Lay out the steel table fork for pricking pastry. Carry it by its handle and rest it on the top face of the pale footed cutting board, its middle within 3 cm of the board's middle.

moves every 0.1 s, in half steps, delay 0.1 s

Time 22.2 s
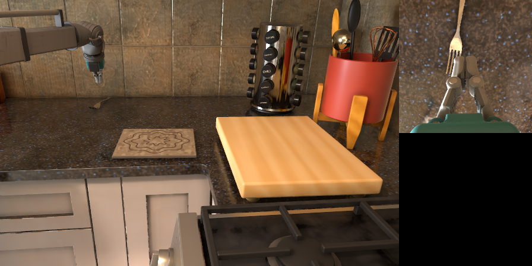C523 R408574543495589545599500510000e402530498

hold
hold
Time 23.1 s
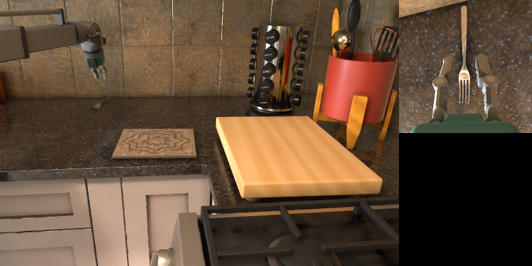C523 R405574563504589546600500491031e395530517

hold
hold
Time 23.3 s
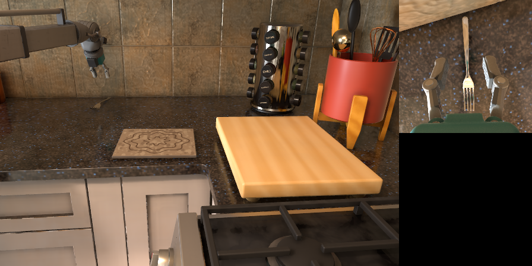C523 R405574563505589546599500490040e395530517

R498500499
R500510500e498510499
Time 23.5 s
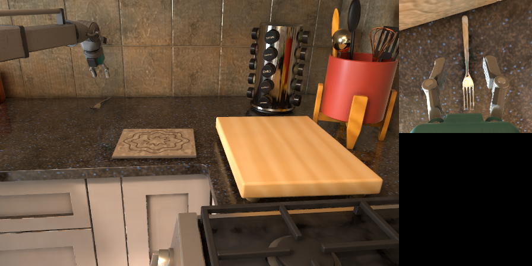C523 R405574563505589546599500490040e395530517

R500526500e498526499
R500542500e500540500
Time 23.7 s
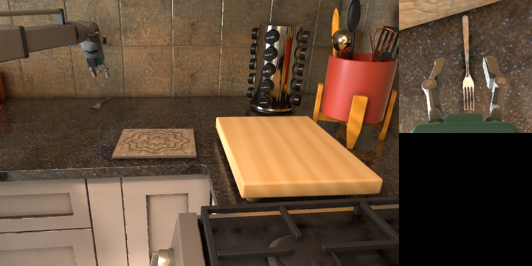C523 R405575563505589546599500490040e395533517

R500550500e499544502
R500550500e499544502
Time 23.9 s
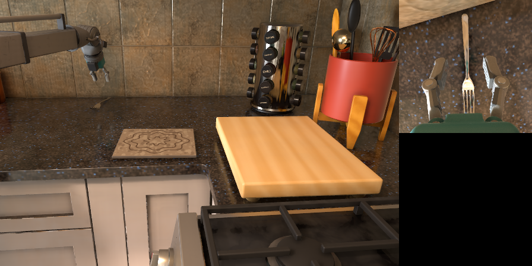C523 R405580563505589546599500490040e395538517

R500544500e498544499
R500532500e499534497
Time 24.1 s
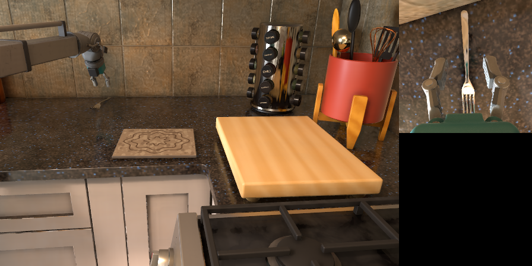C523 R405585563505589545599500490040e395543517

hold
hold
